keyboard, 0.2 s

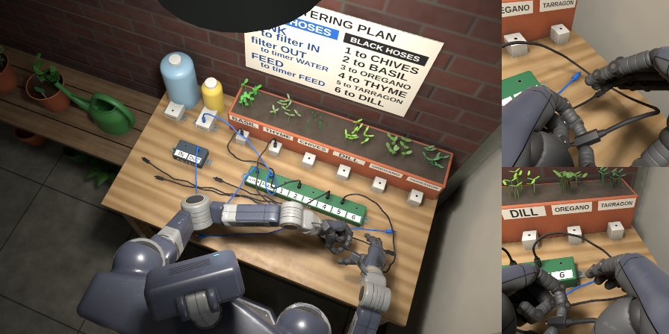R 295 1375 363, -39 82 42, 76 4 65, 96, tips 15 -12 123, 21 106 124, 4 106 126, -13 107 122, -28 104 102. L 268 1405 368, 40 66 -63, -72 -20 -66, 0, tips 17 -35 106, 19 -57 107, 7 -45 63, -10 -43 56, -22 -42 51. Base. Camera 2372, -1 91 42, 100 2 0

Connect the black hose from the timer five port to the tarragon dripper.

R> a1 r7 i3 q4 j4 L> a2 w2 i2 q3 l1 x1
